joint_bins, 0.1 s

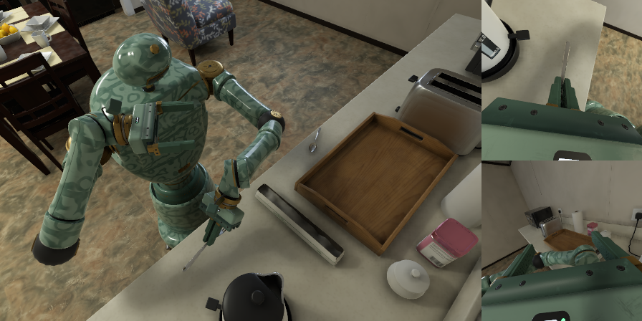R joints 101 40 -34 133 -132 77 24, 436 -48 369, 58 81 -7, 81 -59 -1, 110. L joints 95 5 -67 80 -118 82 -36, 552 -142 76, 9 -65 -75, -99 -12 -1, 6. Torso joints 215. Camera 853 -238 796, -48 38 -79, 68 73 -6

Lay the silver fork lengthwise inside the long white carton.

128 128 128 128 128 128 128 255 129 134 128 137 120 128 147 0 128
